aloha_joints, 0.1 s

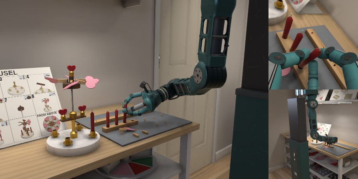R joints 22 -3 83 68 -103 0, 434 93 886, 68 61 -41, 67 -74 0, 14, tips 0 -15 152, 13 8 151, -13 8 151. Torso joints 772. Base. Camera -368 689 1162, 77 -61 -18, -62 -78 0
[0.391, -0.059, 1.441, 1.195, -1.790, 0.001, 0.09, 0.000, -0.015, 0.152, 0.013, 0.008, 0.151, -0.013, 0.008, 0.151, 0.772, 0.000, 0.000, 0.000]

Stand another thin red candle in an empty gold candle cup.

[0.391, -0.069, 1.497, 1.206, -1.808, 0.044, 0.00, 0.000, -0.007, 0.148, 0.006, 0.003, 0.148, -0.005, 0.003, 0.147, 0.772, 0.000, 0.000, 0.000]
